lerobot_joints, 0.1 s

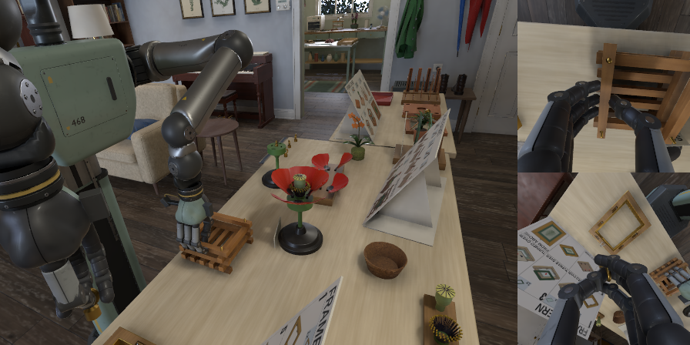R joints 138 49 -134 98 -81 27 -11, 525 -374 322, 1 0 -100, -77 64 -1, 0, tips 0 0 143, 23 -4 143, 0 8 146, -23 -6 143. L joints 98 5 -117 108 -61 -1 100, 406 -26 78, 1 -3 -100, 3 100 -3, 10, tips 0 15 145, 23 -12 146, 0 -12 147, -23 -12 146. Torso joints 747. Base. Camera 834 -500 607, -40 79 -48, 91 41 -7
{"right_j1.pos": 137.7, "right_j2.pos": 49.3, "right_j3.pos": -133.7, "right_j4.pos": 98.3, "right_j5.pos": -81.0, "right_j6.pos": 27.4, "right_j7.pos": -10.7, "right_grip.pos": 0, "right_thumb_x.pos": 0.0, "right_thumb_y.pos": 0.4, "right_thumb_z.pos": 143.2, "right_index_x.pos": 23.0, "right_index_y.pos": -3.9, "right_index_z.pos": 143.3, "right_middle_x.pos": 0.0, "right_middle_y.pos": 7.6, "right_middle_z.pos": 146.5, "right_ring_x.pos": -23.0, "right_ring_y.pos": -6.4, "right_ring_z.pos": 143.2, "left_j1.pos": 98.4, "left_j2.pos": 4.6, "left_j3.pos": -116.8, "left_j4.pos": 107.6, "left_j5.pos": -60.9, "left_j6.pos": -0.6, "left_j7.pos": 99.7, "left_grip.pos": 8, "left_thumb_x.pos": 0.0, "left_thumb_y.pos": 15.5, "left_thumb_z.pos": 145.1, "left_index_x.pos": 23.0, "left_index_y.pos": -12.1, "left_index_z.pos": 146.3, "left_middle_x.pos": 0.0, "left_middle_y.pos": -11.9, "left_middle_z.pos": 146.8, "left_ring_x.pos": -23.0, "left_ring_y.pos": -12.2, "left_ring_z.pos": 146.4, "t1.pos": 746.7, "forward.pos": 0.0, "left.pos": 0.0, "turn_left.pos": 0.0}

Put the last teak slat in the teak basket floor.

{"right_j1.pos": 137.7, "right_j2.pos": 49.3, "right_j3.pos": -133.7, "right_j4.pos": 98.3, "right_j5.pos": -81.0, "right_j6.pos": 27.4, "right_j7.pos": -10.7, "right_grip.pos": 0, "right_thumb_x.pos": 0.0, "right_thumb_y.pos": 7.4, "right_thumb_z.pos": 139.8, "right_index_x.pos": 23.0, "right_index_y.pos": -4.0, "right_index_z.pos": 143.3, "right_middle_x.pos": 0.0, "right_middle_y.pos": -5.2, "right_middle_z.pos": 140.6, "right_ring_x.pos": -23.0, "right_ring_y.pos": -6.5, "right_ring_z.pos": 143.2, "left_j1.pos": 97.8, "left_j2.pos": 1.8, "left_j3.pos": -115.7, "left_j4.pos": 105.3, "left_j5.pos": -61.6, "left_j6.pos": -0.2, "left_j7.pos": 101.1, "left_grip.pos": 0, "left_thumb_x.pos": 0.0, "left_thumb_y.pos": 1.2, "left_thumb_z.pos": 139.6, "left_index_x.pos": 23.0, "left_index_y.pos": -4.8, "left_index_z.pos": 143.3, "left_middle_x.pos": 0.0, "left_middle_y.pos": -2.3, "left_middle_z.pos": 143.0, "left_ring_x.pos": -23.0, "left_ring_y.pos": -4.5, "left_ring_z.pos": 143.4, "t1.pos": 746.4, "forward.pos": 0.0, "left.pos": 0.1, "turn_left.pos": 0.0}
